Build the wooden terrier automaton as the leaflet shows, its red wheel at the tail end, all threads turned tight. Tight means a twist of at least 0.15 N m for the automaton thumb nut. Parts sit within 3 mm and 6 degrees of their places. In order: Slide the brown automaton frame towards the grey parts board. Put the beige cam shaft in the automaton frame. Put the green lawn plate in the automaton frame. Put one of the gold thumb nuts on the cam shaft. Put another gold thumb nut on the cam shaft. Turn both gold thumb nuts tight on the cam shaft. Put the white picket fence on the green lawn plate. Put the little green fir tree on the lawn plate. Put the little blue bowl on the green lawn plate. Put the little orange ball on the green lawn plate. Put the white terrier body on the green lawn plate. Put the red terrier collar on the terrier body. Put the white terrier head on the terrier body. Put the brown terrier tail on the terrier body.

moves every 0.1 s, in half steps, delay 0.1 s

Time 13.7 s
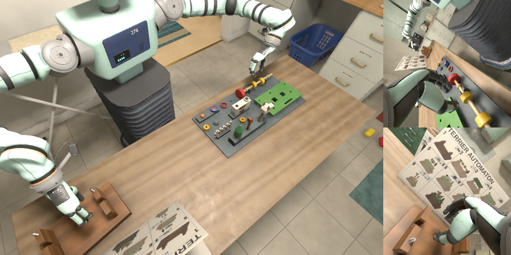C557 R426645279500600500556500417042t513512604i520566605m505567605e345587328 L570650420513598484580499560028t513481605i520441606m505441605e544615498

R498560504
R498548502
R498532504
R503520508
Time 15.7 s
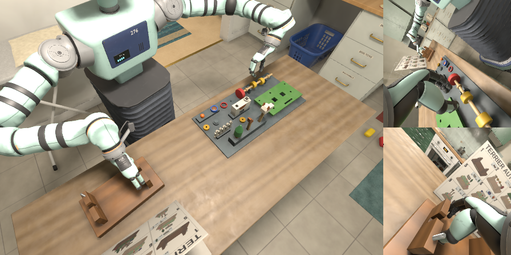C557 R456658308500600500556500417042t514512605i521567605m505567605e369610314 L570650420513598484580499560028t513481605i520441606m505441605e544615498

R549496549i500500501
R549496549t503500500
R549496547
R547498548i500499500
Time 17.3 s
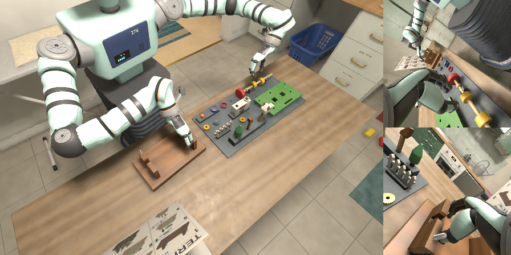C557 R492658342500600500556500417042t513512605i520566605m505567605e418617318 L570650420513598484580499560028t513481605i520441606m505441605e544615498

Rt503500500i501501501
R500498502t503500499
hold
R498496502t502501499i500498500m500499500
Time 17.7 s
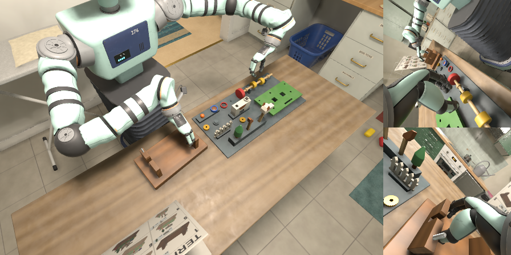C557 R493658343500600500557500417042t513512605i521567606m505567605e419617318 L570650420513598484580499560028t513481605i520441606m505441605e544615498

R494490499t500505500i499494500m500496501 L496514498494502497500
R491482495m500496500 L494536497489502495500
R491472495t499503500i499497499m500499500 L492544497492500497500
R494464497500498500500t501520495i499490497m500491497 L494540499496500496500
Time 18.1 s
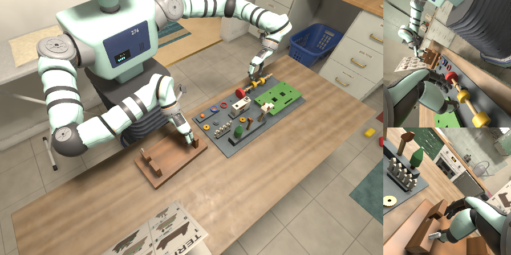C557 R492654342500600500557500417034t513516604i520562606m505564605e418615317 L570657419515596478581501559028t513481605i520441606m505441605e543620500

R487454493500492500500t499500500i501500500m500499500 L494534499
R475446488500484500500i501502501m500499501 L496526498
R453450476500476500500t499491502e436494480 L496514500500500500500
R432458462500470500500i500502500
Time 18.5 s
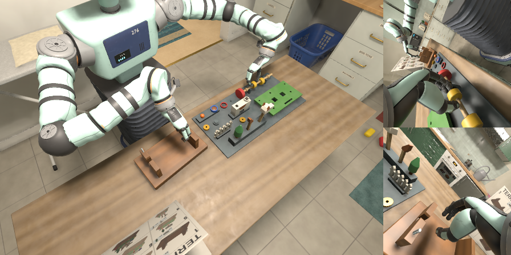C557 R487644339500600500566500425031t513518604i520561606m505562605e409610314 L569663419516596478581501559028t513481605i520441606m505441605e542624500

R417464456500466500500 L496496500
R415470452500466500500
R415474452500466500500
R415474454500466502500e375492514
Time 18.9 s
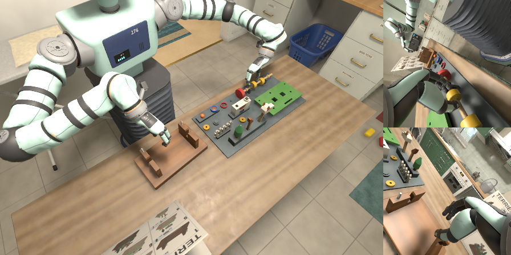C557 R468637329501600500583499445032t513517605i520562605m505562606e381609312 L569663419516596478581501559028t513481605i520441606m505441605e542624500

R417474454500466502500e384486525
R415474452502466502500e387472535
R415474452502466500500e394466543
R415474452500468500500e410462547
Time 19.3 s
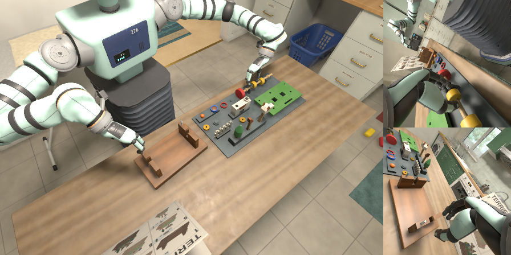C557 R450632318501600500595500469032t513517605i520562605m505562606e355604319 L569663419516596478581501559028t513481605i520441606m505441605e542624500

R415474452500468502500
R415474454500466502500e438468546
R417478454500466500500e457508532 Le502502496
R417486454500468500500e472536519 Le500502498
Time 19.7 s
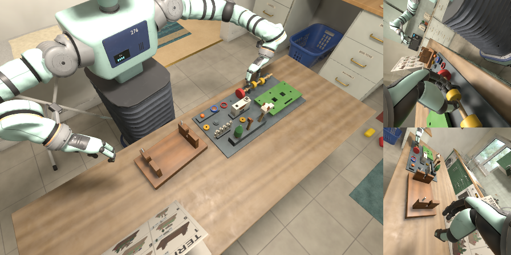C557 R432627308501600499600499495032t513517605i520562605m505562606e341599329 L569663419516596477581501559028t513481605i520441606m505441605e542624500

R434504464500474502500
R458522480502480502500
R479520490502488502500
R492508499
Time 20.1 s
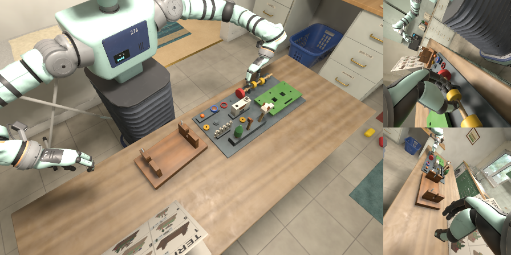C557 R422630302501600500599499511032t513517605i520562605m505562606e338607331 L569663419516596478581500559028t513481605i520441606m505441605e542624499

hold
hold
Lt500497500i500503500m500501500
Lt500494500i500506500m500505500
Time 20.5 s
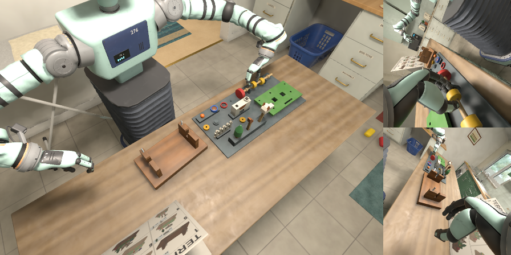C557 R422630302501600500599499511032t513517605i520562605m505562606e338607331 L569663419516596478581501559027t513481605i520441606m505441605e542624499

Lt500494500i500506500
Lt500494500i500507500m500505500
Lt500495500i500507500m500505500
R498496502 Lt500495500i500507500m500505500
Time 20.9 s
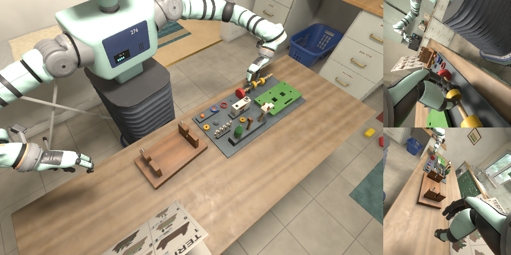C557 R422630302500600500599499511032t513517605i520562605m505562606e338607331 L569663419516596478581501559014t513474605i520448606m505447605e542624499

Lt500500499i500501499m500505500
Lt500496499i500505499m500501500
Lt501488496i499508497m500503498
Lt502480494i498511497m500506497
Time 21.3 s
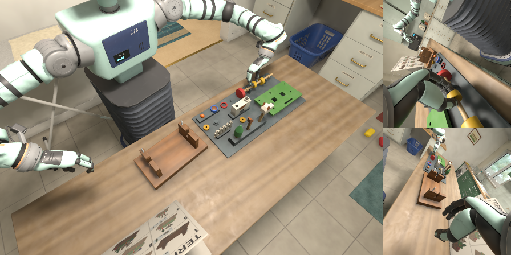C557 R422630302500600500599499511032t513517605i520562605m505562606e338606331 L569663419516596478581501559013t513475605i521450606m505449605e542624499

Lt502477492i498512496m499508496
hold
Lt502479492i497512495
L498482500
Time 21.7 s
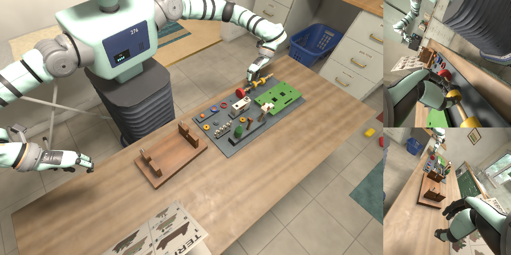C557 R422630302500600500599499511032t513517605i520562605m505562606e338606331 L569663419516596478581501559011t513473605i521450606m505450605e542624500

L498462500
L489440493502500502500
L476422482
L460422464502498504500
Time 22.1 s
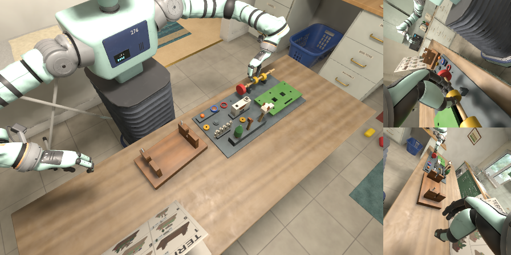C557 R422630302500600500599500511032t513517605i520562605m505562606e338606331 L567651417515597479581500559011t513473605i519450606m505449605e544618499

L445432449504498504500
L434446438504498504500
L427460433504498504500
L423472431504500504500
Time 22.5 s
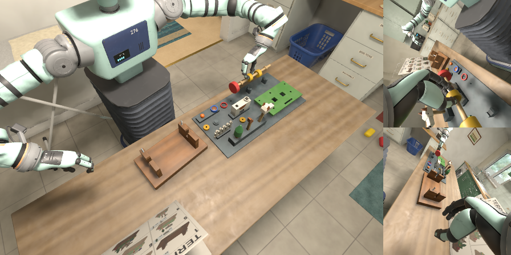C557 R422630302500600500599500511032t513517605i520562605m505562606e338606331 L553639403513598483579500561011t513473605i519450606m505449605e547614490

L421478431502500504500
L421484429503498506500
L421488429503498506500
L423490429502498504500
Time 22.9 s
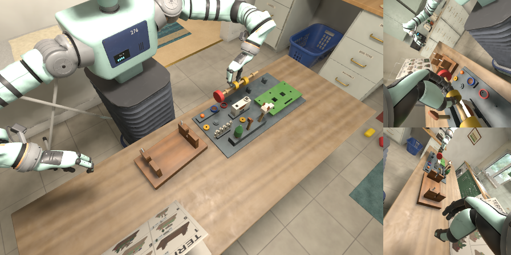C557 R422630302500600500599500511032t513517605i520562605m505562606e338606331 L536636387510599487579500561011t513473605i519450606m505449605e550614474

L421492427502498504500
L421492427502498504500
L421492427502500504500
L421492429502500504500
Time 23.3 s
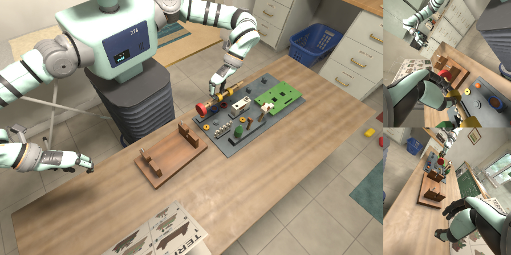C557 R422630302500600500599500511032t513517605i520562605m505562606e338606331 L518635371508599491578500562011t513473605i519450606m505449605e549614455

L421492429502498504500
L421492429502498504500
L421492429502498504500
L423492429502498504500
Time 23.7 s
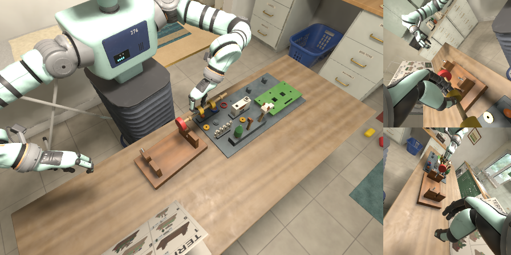C557 R422630302500600500599500511032t513517605i520562605m505562606e338606331 L501634354506600495577499563011t513473605i519450606m505449605e543611434

L423494429502498504500
L421498429500498504500
L421504429500498504500
L425520433502498504500
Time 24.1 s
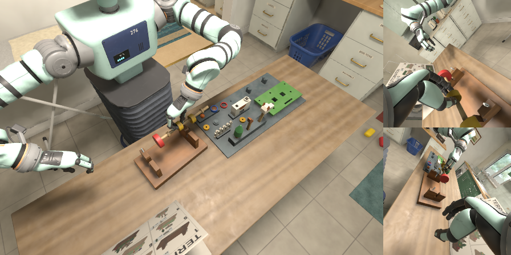C557 R422630302500600500599500511032t513517605i520562605m505562606e338606331 L484634338503600498577499564011t513473605i519450606m505449605e531609416

L432536440502498504500
L454546460500498504500
L478548482
L492532497
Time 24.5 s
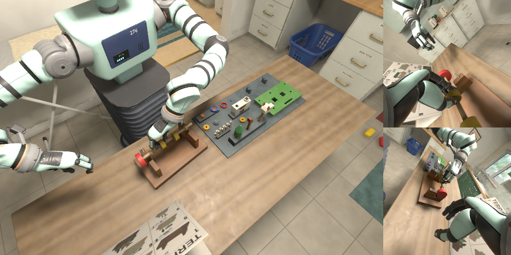C557 R422630302501600501599499511032t513517605i520562605m505562606e338606331 L473644328501600500576499565011t513473605i519450606m505449605e520613408

L498512502
L500500502
hold
hold
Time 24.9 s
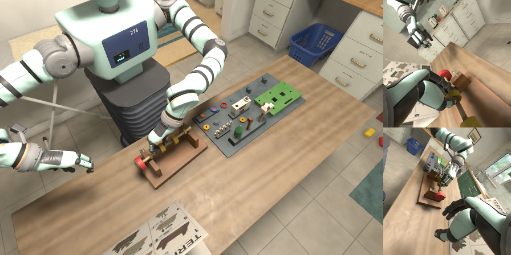C557 R422630302501600500599499511032t513517605i520562605m505562606e338606331 L473646328501600499576500565011t513473605i519450606m505449605e520614408

hold
hold
L503496506
hold
hold
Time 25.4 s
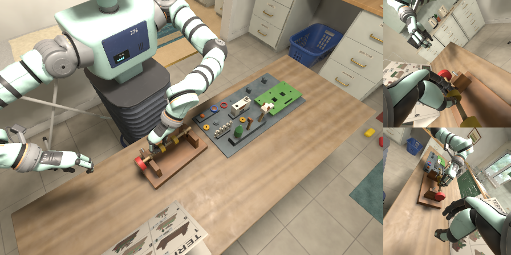C557 R422630302501600501599499511032t513517605i520562605m505562606e338606331 L473646328501600499576500565011t513473605i519450606m505449605e520614408

hold
L503498506500498502500
L505500508498496504500i498513495
hold
L501498506
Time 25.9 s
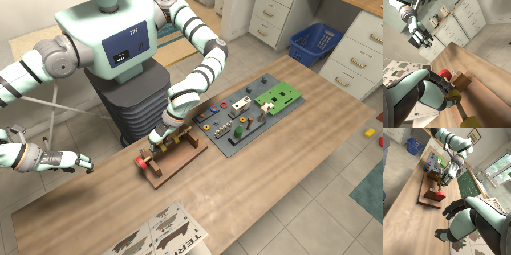C557 R422630302501600501599499511032t513517605i520562605m505562606e338606331 L474646329499600499575502566011t513473605i519450606m505449605e521615409

L500498504500500502500t502480492
hold
hold
L500498504
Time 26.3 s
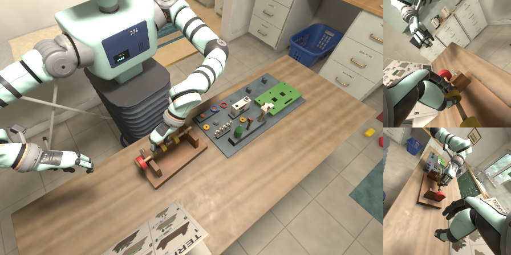C557 R422630302501600501599499511032t513517605i520562605m505562606e338606331 L474646329498600499575502566011t512473604i519450606m505449605e521616409

L501500506498500498500
L501504506
L500508504
L498514502
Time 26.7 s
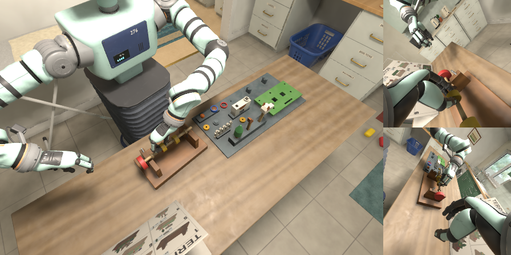C557 R422630302501600501599499511032t513517605i520562605m505562606e338606331 L474647329499600498575502566011t512473604i519450606m505449605e522617410

L498520502
L500528504
L502532504
L500524504
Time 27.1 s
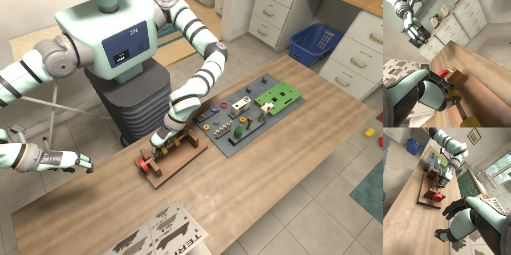C557 R422630302501600501599499511032t513517605i520562605m505562606e338606331 L474653329499600498575502566011t512473604i519450606m505449605e521621410

L500512504
L500504502
hold
hold
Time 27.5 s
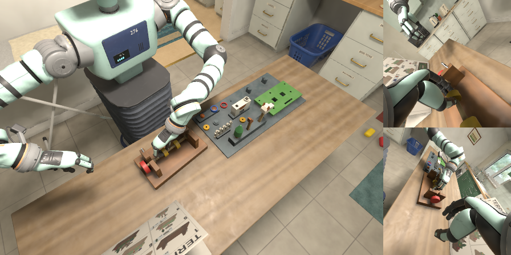C557 R422630302501600500599499511032t513517605i520562605m505562606e338606331 L474657329499600498575502566011t512473604i519450606m505449605e521622410

hold
Lt501490497i500507498m500504498
Lt500499500i500501500m500501500
Lt500501500i500499500m500499500
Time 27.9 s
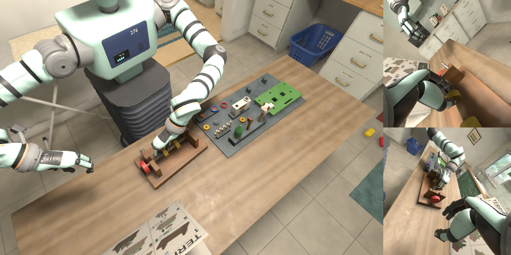C557 R422630302501600501599499511032t513517605i520562605m505562606e338606331 L474657329499600498575502566012t512474605i520450606m505449605e521622410

Lt500501500i499498500m500498500
Lt500501500i499498500m500497500
L500494504t500502500i499497500m500497500
L498474504t500508499i500490499m500492500
L500452504t500513499i501486499m500487500
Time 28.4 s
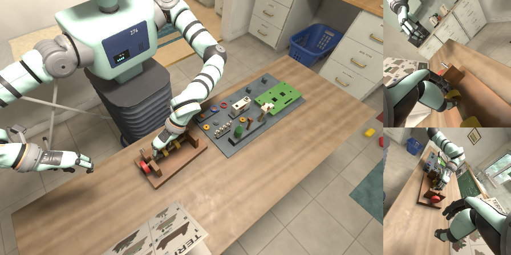C557 R422630302501600501599499511032t513517605i520562605m505562606e338606331 L474656329499600498575502566018t512476605i519447606m505446605e521621410

L515434511t501516500i501483499m500483500
L534428523t501518500i501483500m501481500
L560452538498502498500t500515500i500486500m501485500
L581482550t500509500i500491500
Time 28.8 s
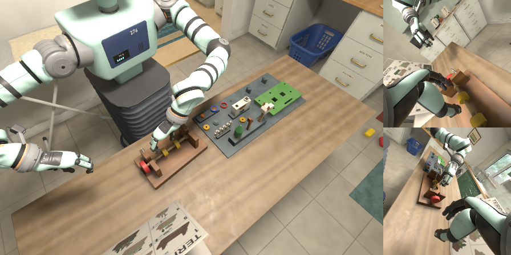C557 R422630302501600501599499511032t513517605i520562605m505562606e338606331 L479643332499600498575502566056t513494605i520427606m505426605e528614414

L592500555498502498500
L594506555m500499500
L594508555500502498500
L592510555500504496500
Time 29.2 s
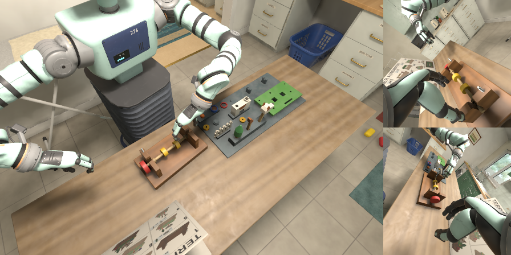C557 R422630302501600501599499511032t513517605i520562605m505562606e338607331 L499643343500600495576503565068t513501605i520421606m506420605e539617429

L592510555
L594508555500502498500
L594508555498502496500
L594508555498502496500
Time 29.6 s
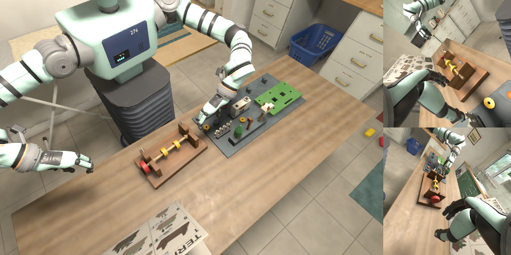C557 R422630302501600501599499511032t513517605i520562605m505562606e338607331 L520645355503600494577502564068t513501605i520421606m506420605e545619443

L594508555500502498500
L592510555500502496500
L592510555498502496500
L592508555
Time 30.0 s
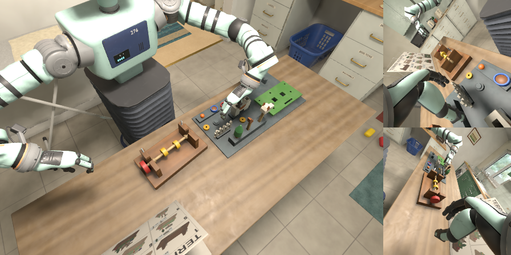C557 R422630302501600501599499511032t513517605i520562605m505562606e338607331 L541648367505600492578501562068t513501605i520421606m506420605e548619455

L592506553500502496500
L592506553500502496500
L590508553498502496500
L590508553498502496500
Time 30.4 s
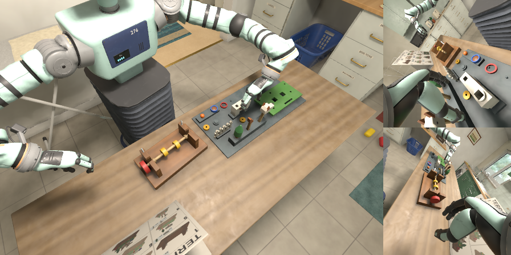C557 R422630302501600501599499511032t513517605i520562605m505562606e338607331 L562650379506599491579501561068t513501605i520421606m506420605e549618461

L588514554500502496500
L583520550500502496500
L560530536
L532536521500500496500
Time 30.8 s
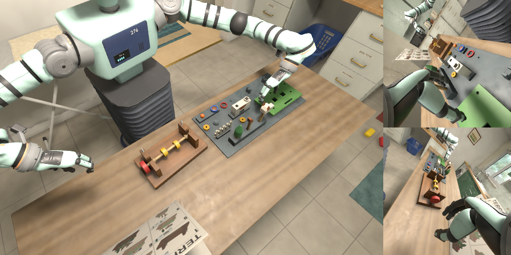C557 R422630302501600500599499511032t513517605i520562605m505562606e338607331 L580654390507599489580501560068t513501605i520421606m506420605e549618459

L513522509
hold
hold
hold
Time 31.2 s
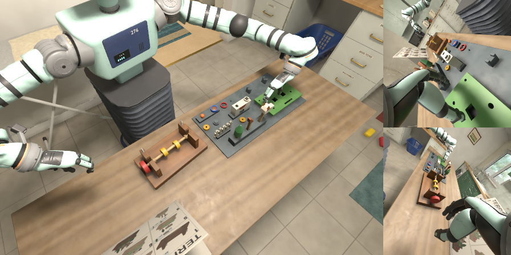C557 R422630302501600500599499511032t513517605i520562605m505562606e338607331 L583658392509599489580500560068t513501605i520421606m506420605e549619459

L498498502
hold
L498498500
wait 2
L494514503
